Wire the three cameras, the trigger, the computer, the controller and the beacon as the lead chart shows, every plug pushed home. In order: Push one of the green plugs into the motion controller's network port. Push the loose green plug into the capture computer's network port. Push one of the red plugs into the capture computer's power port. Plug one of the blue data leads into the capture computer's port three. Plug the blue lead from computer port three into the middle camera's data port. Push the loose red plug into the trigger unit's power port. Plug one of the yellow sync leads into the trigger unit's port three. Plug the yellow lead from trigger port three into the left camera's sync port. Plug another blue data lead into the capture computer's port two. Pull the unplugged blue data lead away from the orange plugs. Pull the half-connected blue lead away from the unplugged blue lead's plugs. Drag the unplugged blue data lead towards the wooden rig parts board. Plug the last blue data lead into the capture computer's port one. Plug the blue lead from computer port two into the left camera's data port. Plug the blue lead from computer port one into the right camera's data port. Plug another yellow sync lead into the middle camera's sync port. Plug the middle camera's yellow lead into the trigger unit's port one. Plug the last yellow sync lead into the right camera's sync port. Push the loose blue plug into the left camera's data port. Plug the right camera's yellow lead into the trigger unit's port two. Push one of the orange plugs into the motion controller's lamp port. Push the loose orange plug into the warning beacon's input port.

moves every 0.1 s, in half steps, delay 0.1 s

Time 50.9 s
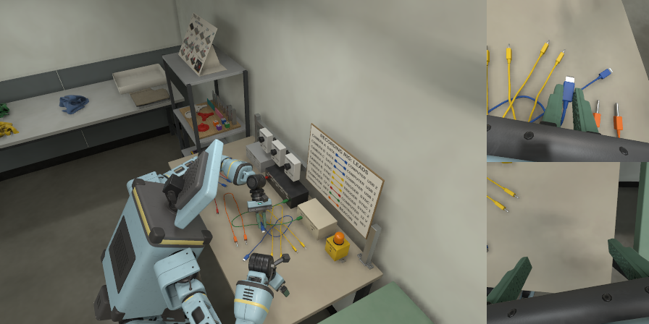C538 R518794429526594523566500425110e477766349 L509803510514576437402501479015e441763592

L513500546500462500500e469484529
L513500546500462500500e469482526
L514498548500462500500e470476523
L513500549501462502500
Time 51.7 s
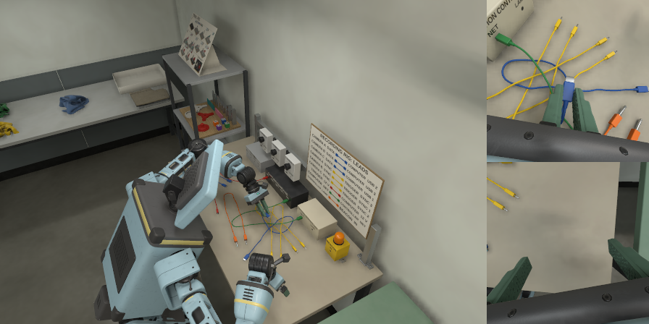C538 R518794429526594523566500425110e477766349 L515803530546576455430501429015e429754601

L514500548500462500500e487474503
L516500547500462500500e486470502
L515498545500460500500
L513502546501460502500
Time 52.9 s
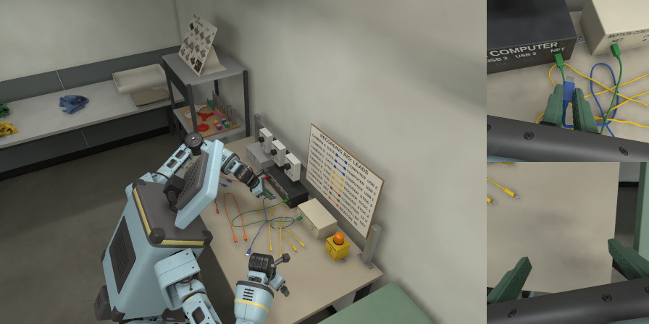C538 R518794429526594523566500425110e477766349 L524803560565576506509501400015e427745600

L509504548500462500500
L509502548500462500500
L509508545501462502500
L513536537501472502500e522510486
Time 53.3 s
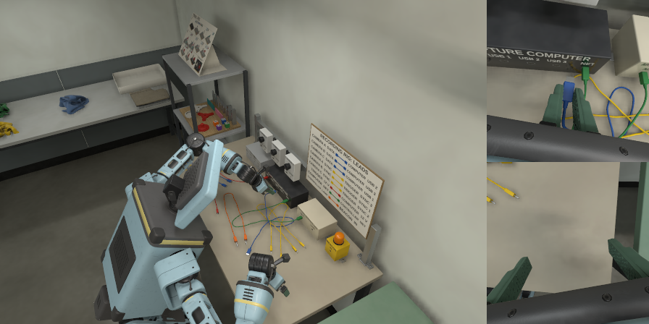C538 R518794429526594523566500425110e477766349 L526804570560576524537500407015e430746598

L515564527500484500500e522528492
L513560515500492500500e516532497
L508540506e509520498
L503516500
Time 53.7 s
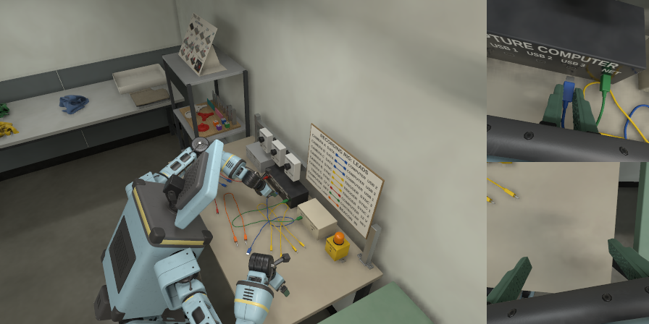C538 R518794429526594523566500425110e477766349 L529815574558577529544500410015e434751596

L500506500
hold
hold
L510506505
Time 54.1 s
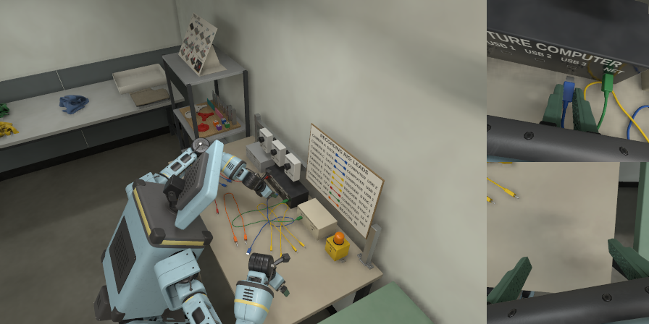C538 R518794429526594523566500425110e477766349 L529816574558577529544501410015e434751596

L518508511
L520508512499502498500
L519504510
L519502510500500497500
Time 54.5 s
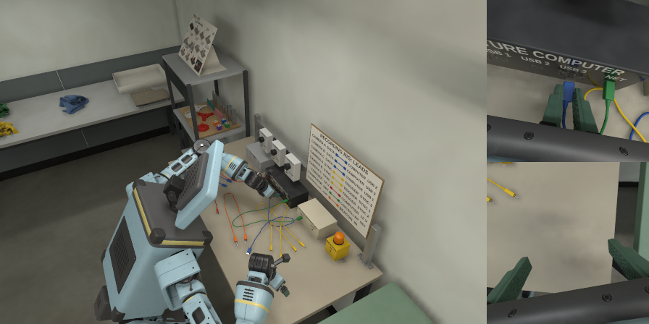C538 R518794429526594523566500425110e477766349 L533817576558576528543500410015e436754595

L519502510
L523504512502500496500
L524504513503500495500
L520504512
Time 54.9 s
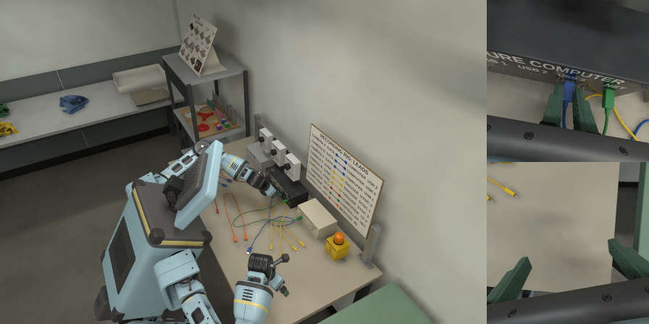C538 R518794429526594523566500425110e477766349 L535817577559576528544500410015e437755594

hold
hold
L511504507
L503502503500500497500e500496500
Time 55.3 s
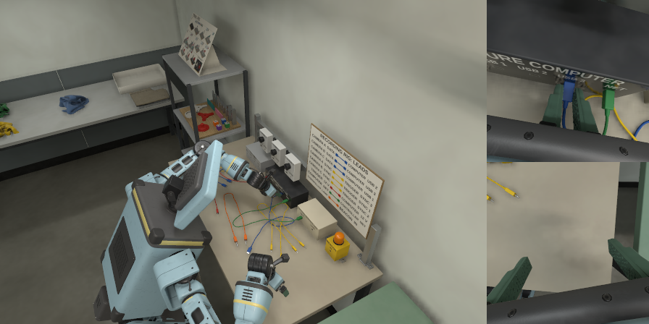C538 R518794429526594523566500425110e477766349 L535817577559576529544500410015e437755594

L500500500500500500500e497490500
L497500500
L496500498500500500500
hold
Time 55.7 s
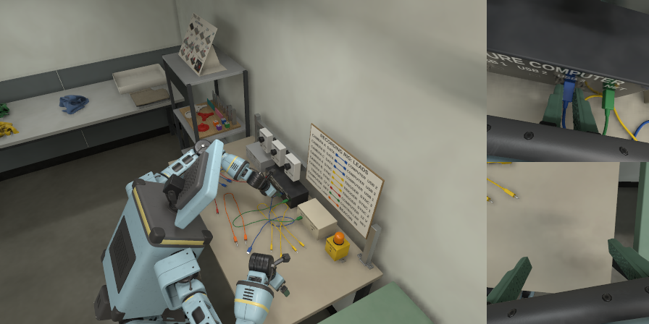C538 R518794429526594523566500425110e477766349 L535817577559576529544500410015e437754594

hold
L496500498498500501516
hold
hold
L500500500
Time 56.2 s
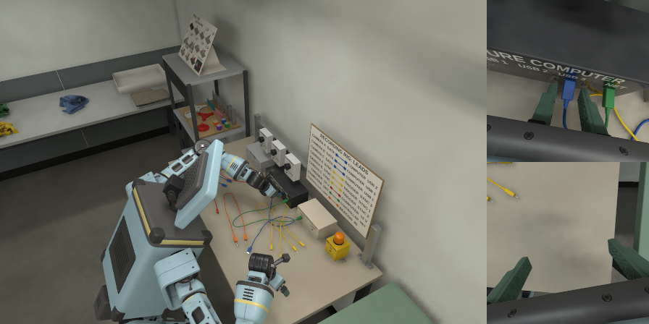C538 R518794429526594523566500425110e477766349 L534817577559576528544499410031e436753595

L496496498
L486486493
L477474488
L469466482
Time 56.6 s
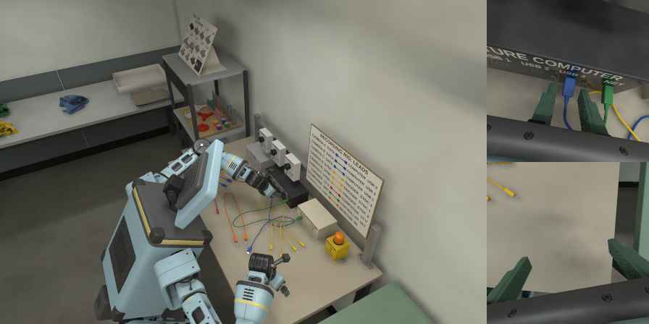C538 R518794429526594523566500425110e477766349 L532815576559576528544500410031e435753595

L469468485
L478476490
L489488493
L496496498
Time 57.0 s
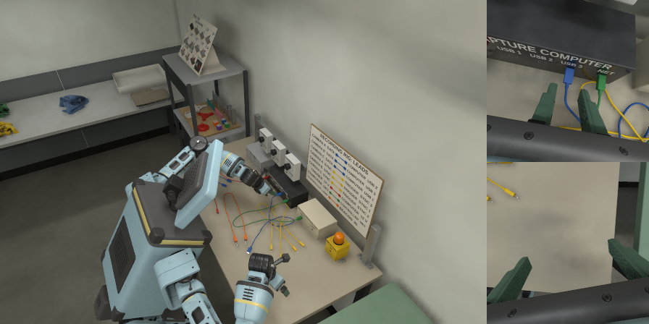C538 R518794429526594523566500425110e477766349 L527809573559576528544499410031e432748597

hold
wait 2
L496492493500506500500
L493486485500514500500
L492488475500524500500e484488509
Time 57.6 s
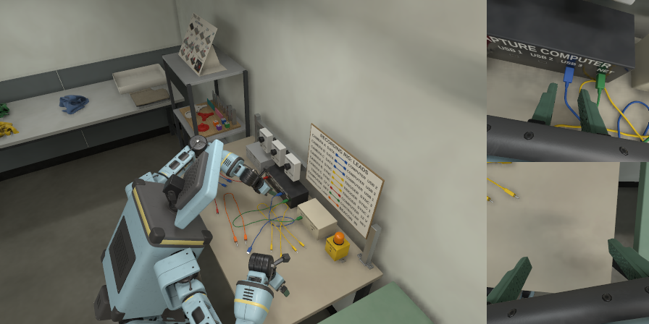C538 R518794429526594523566500425110e477766349 L526808572559576526541499409031e430748598

L490496467500534500500e484490509
L489500462500538500500e482500513
L489500462500538500500e479502515
L490500464500538500500
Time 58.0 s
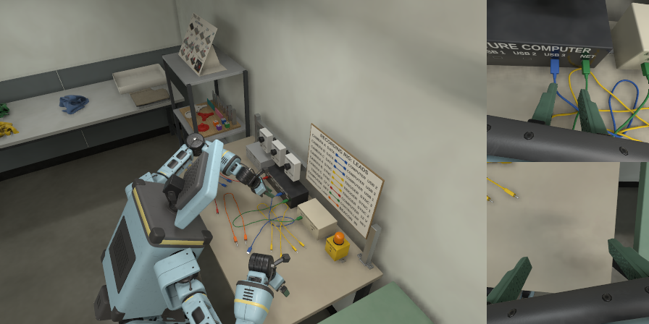C538 R518794429526594523566500425110e477766349 L524807565564576511518500402031e426747601

L487500463500538500500
L487500463498538501500
L487500463498538501500
L486500462500538500500
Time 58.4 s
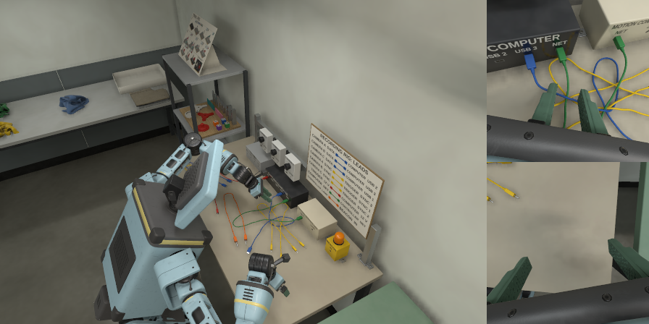C538 R518794429526594523566500425110e477766349 L521807557564576493490500401031e423748603

L486500462500538500500
L486500462500538500500e495504504
L487500463500538500500e495504504
L485500463500538500500
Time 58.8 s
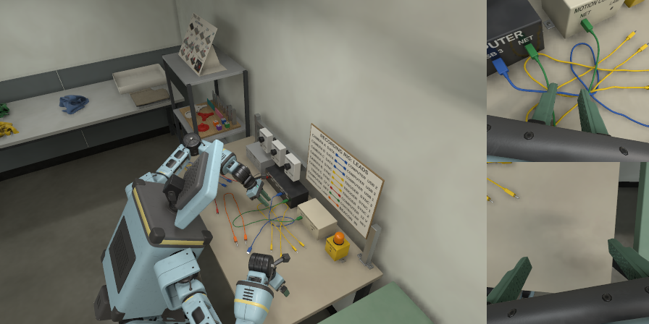C538 R518794429526594523566500425110e477766349 L518807549560576476462500407031e422749604

L485502463498538501500
L485500463498538501500
L485500463500538500500
L485500463500538500500
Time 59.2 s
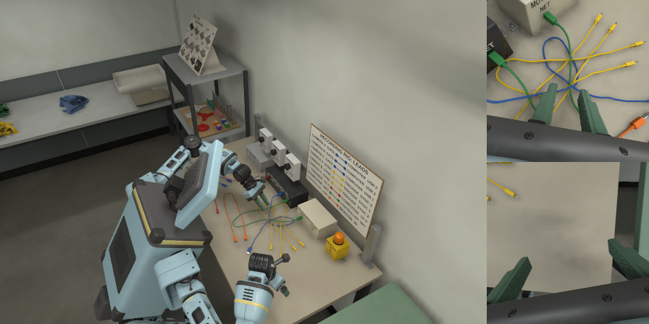C538 R518794429526594523566500425110e477766349 L515807542552576461441499419031e423753605

L486502462500538500500
L486502462500540500500e518522493
L486500462500540500500e521520490
Re500500500 L485498463499538498500e521520488
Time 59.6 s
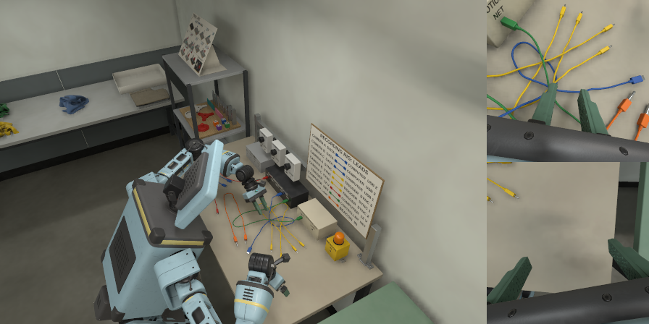C538 R518794429526594523566500425110e477766349 L512807534539577449420500439031e426758604

L483502462500538500500
L485498463500538500500
L485504463500538500500
L486500465500538500500
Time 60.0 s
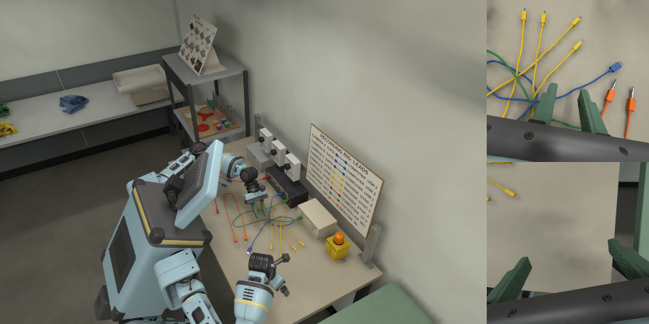C538 R518794429526594523566500425110e477766349 L508807525521576439405500468031e432763600

L485500463500538500500
L483500465500536500500e531506474
L484500466500536500500e529502473
L484500466500538500500
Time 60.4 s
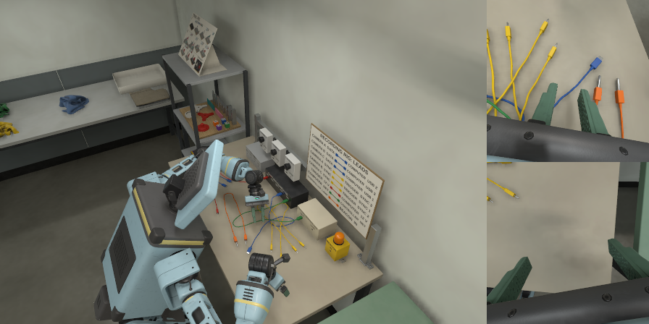C538 R518794429526594523566500425110e477766349 L504807518503576436400500495031e439765594

L484500466500538500500
L484502466500538500500
L483504462500536500500
L479518450500532500500
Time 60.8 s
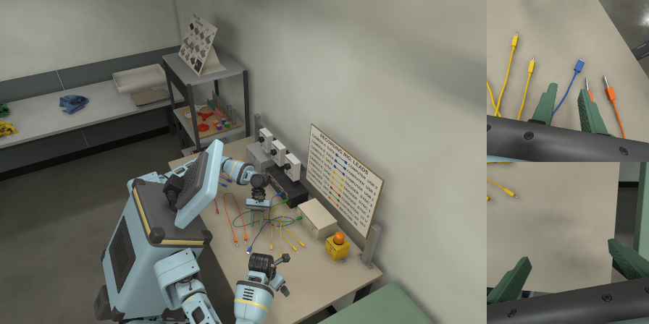C538 R518794429526594522566500425110e477766349 L501807512487577437402500520031e444767589

L475530440500528500500e530514461
L480528452500518500500e522510471
L488518471500510500500e511506482
L494508490
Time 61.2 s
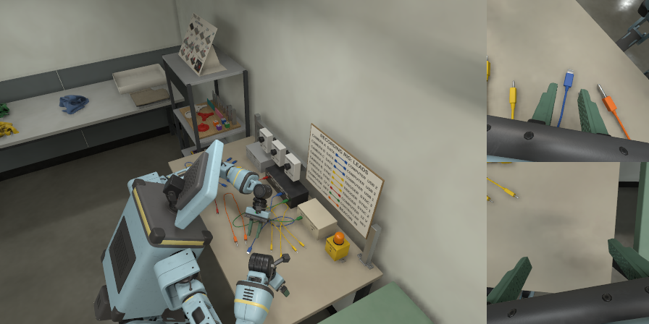C538 R518794429526594523566500425110e477766349 L496812500474577441408500540031e450770580

hold
L500500500
hold
L500502497
L495516491
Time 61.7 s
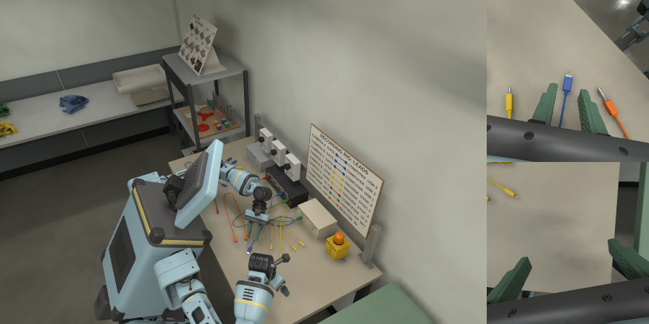C538 R518794429526594523566500425110e477766349 L496813499474577441409500541031e450771580

L490532485
L489540481
L489538481
L491532484
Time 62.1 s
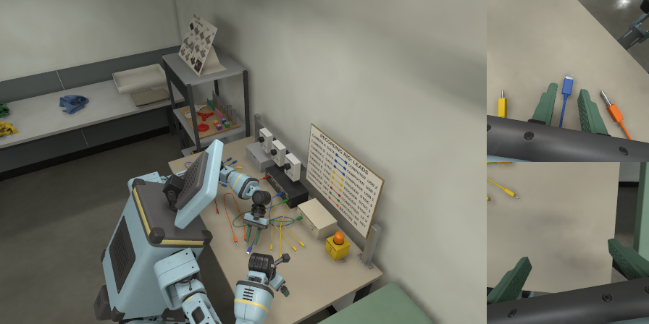C538 R518794429526594523566500425110e477766349 L494820496474576441409500541031e451775579

L494526490e503510495
L496522493e503506495
L498518494e503506495
hold
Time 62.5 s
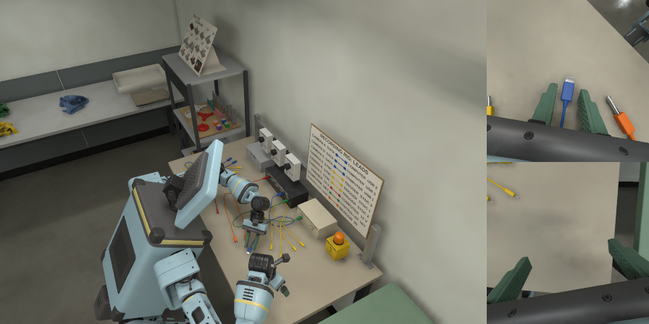C538 R518794429526594523566500425110e477766349 L493825494474576441409500541031e451777578

L499504498
L499504498500500500469
hold
hold
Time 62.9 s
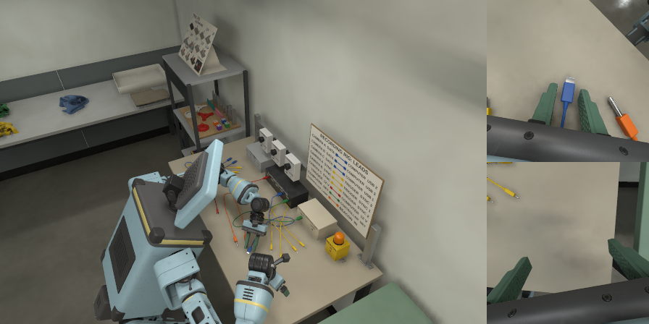C538 R518794429526594523566500425110e477766349 L493826494474576441409500541018e451777578

hold
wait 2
L501484507500496500500
L503462516500492500500
L506430529500486500500e483458530
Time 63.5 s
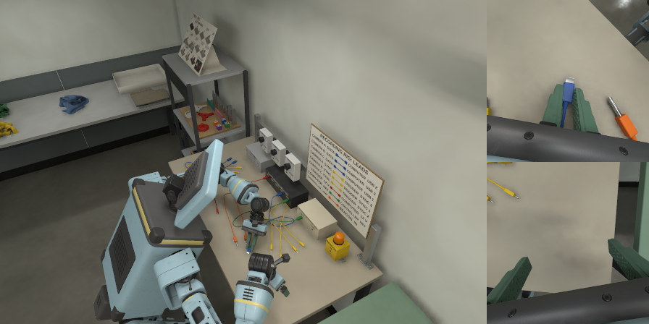C538 R518794429526594523566500425110e477766349 L493824495475576441408500539015e450775580

L507412542501480502500e474446540
L507412552500472500500e465450548
L508426559500468500500e455458552
L511452562498464501500e449466551
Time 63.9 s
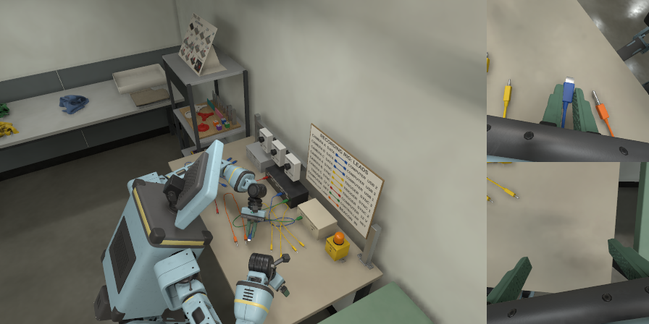C538 R518794429526594523566500425110e477766349 L494807504485577437403500523015e443765590

L511476562498462501500e451480547
L511490559500462500500
L511490559500462500500
L509488560500462500500
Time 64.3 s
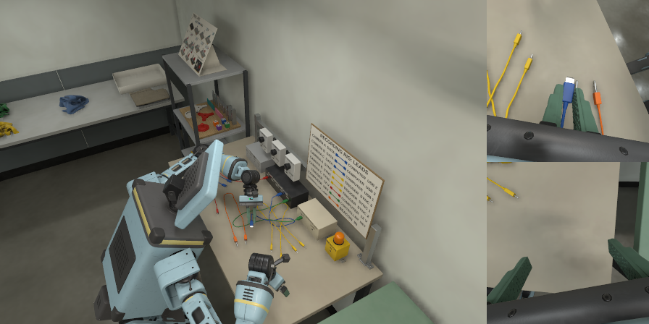C538 R518794429526594523566500425110e477766349 L496801517503576435400500495015e432761600

L508490562500462500500
L509490560501462502500e449478530
L511490562501462502500
L511488562502462499500
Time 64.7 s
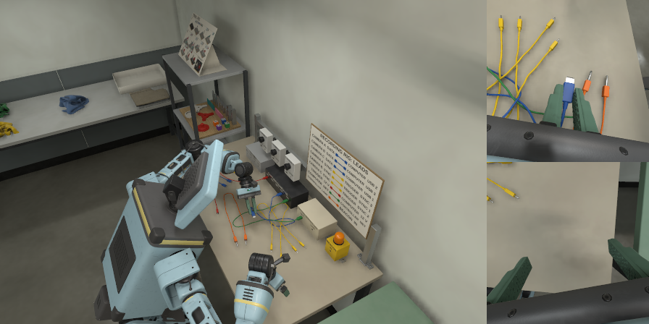C538 R518794429526594523566500425110e477765349 L499798530521576439406499467015e422758606

L509492563500462500500
L509488563500462500500
L507490564500462500500
L507490564502462499500e462480511
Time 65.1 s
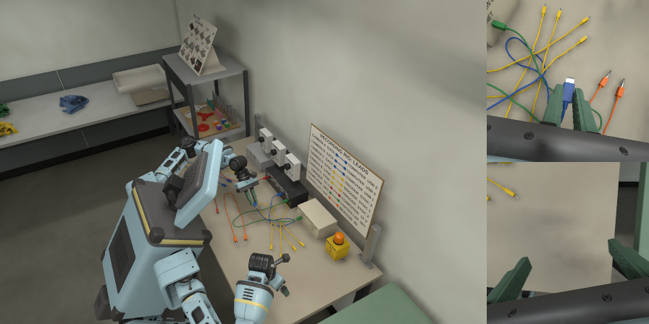C538 R518794429526594523566500425110e477765349 L501796543537576447419500442015e412756611

L507490564501462502500e465478508
L509490563501462502500e465482508
L509488563500462500500e471486506
L509490563502462499500e473484505
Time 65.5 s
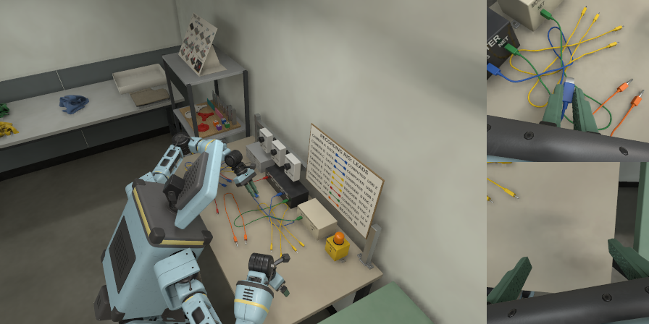C538 R518794429526594523566500425110e477766349 L503794557551577460439500421015e405752613

L509490563502460499500
L508490562500460500500
L509490563500462500500
L507490564501462502500
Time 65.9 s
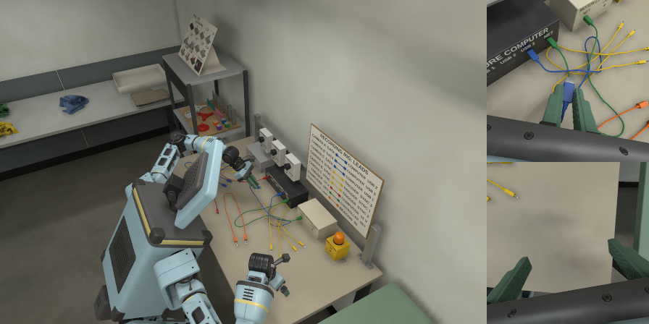C538 R518794429526594523566500425110e477766349 L504792568559576474461500408015e401750613

L507490564501462502500
L509490563500462500500e493486498
L506490563500462500500e495484497
L506490563501462502500
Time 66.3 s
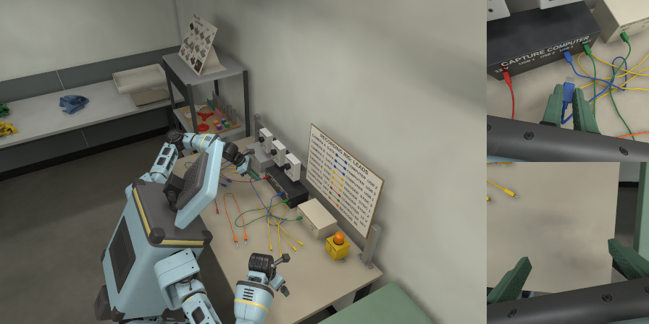C538 R518794429526594523566500425110e477766349 L507790584564576494491499400015e399747613

L506488563503460500500
L506490563502460499500
L503490563500462500500
L505490564500462500500
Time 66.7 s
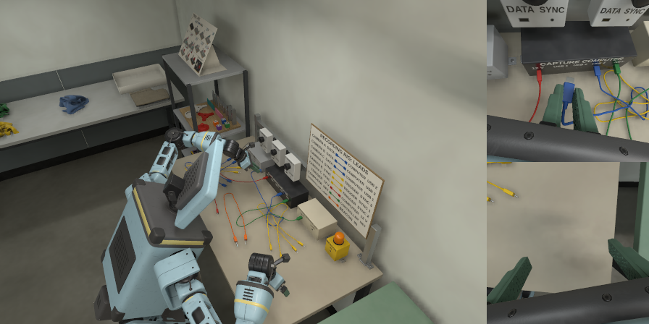C538 R518794429526594523566500425110e477766349 L508788596564576511517500401015e399745612

L512490563500464500500e519488492
L536496561500472500500e540488485
L559500555503484500500e554494480
L554506538503492500500
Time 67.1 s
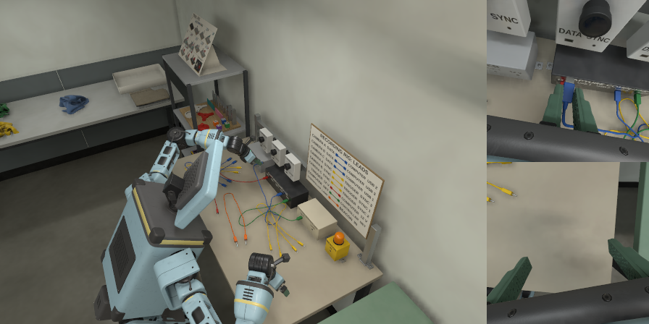C538 R518794429526594523566500425110e477766349 L514786611558577527542499409015e408743609

L535502520
L516500507
hold
hold
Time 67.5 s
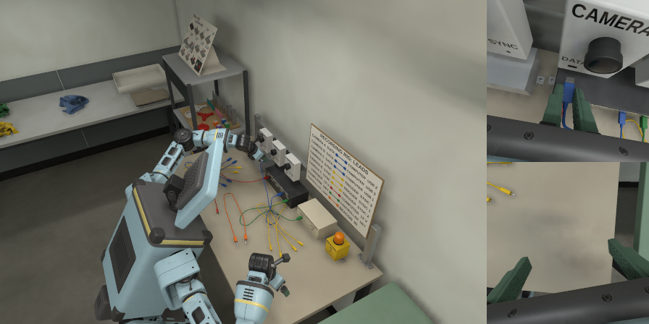C538 R518794429526594523566500425110e477766349 L520787615558576529544500410015e412744608

hold
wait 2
L498500501
hold
hold
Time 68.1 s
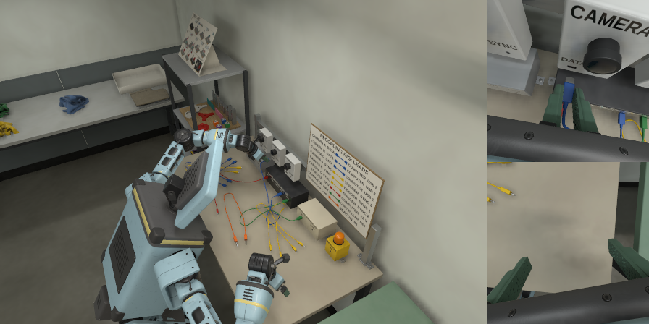C538 R518794429526594523566500425110e477766349 L520787615558576529544500410015e412744608

hold
L510502505498500501500
L519504510
L520504512
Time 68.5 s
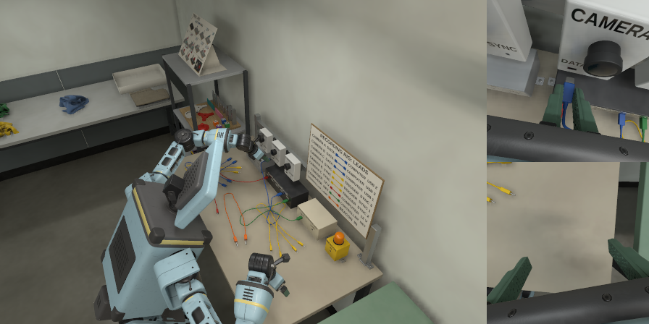C538 R518794429526594523566500425110e477766349 L522787616557577528544500410015e414745607

L519500510
L519500510500500497500
L519502510502500496500
L522504510503500495500
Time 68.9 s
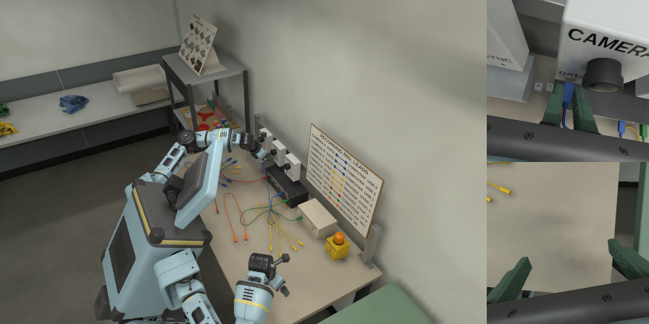C538 R518794429526594523566500425110e477766349 L525787617558576528544499410015e417746606

L524506513503500495500
hold
L516506510
hold
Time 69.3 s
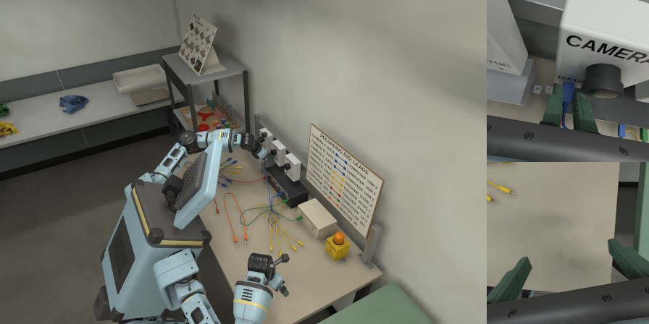C538 R518794429526594523566500425110e477766349 L526787618559576529544500410015e418746606

hold
L511504507
L503502503500500497500
L500500500500500500500
L499500498498500501500
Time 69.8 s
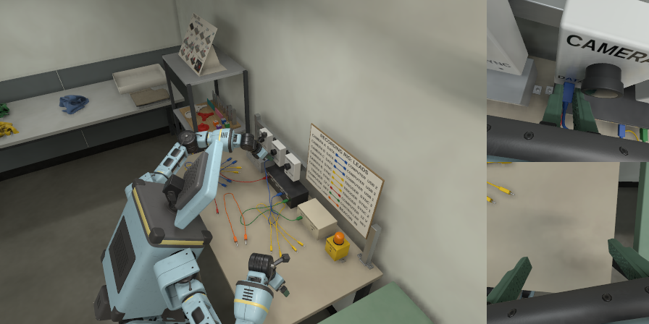C538 R518794429526594523566500425110e477766349 L526787618559576528544499410015e417746606

L499500498
hold
hold
L499500498498500501516
Le500492497
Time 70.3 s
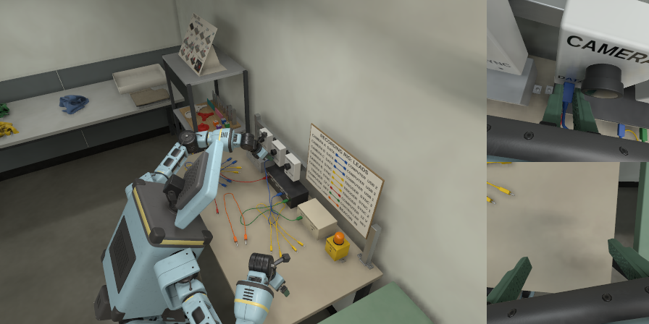C538 R518794429526594523566500425110e477766349 L526787618559576528544499410016e417746606

hold
hold
L493496498
L485486494
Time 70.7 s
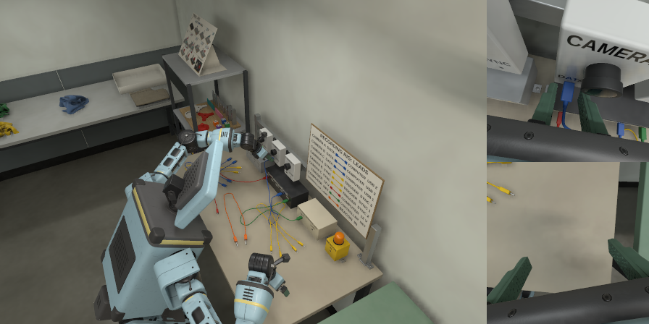C538 R518794429526594523566500425110e477766349 L526787617558576528544499410031e417745606

L475474489
L467466483
L469468485
L478478487
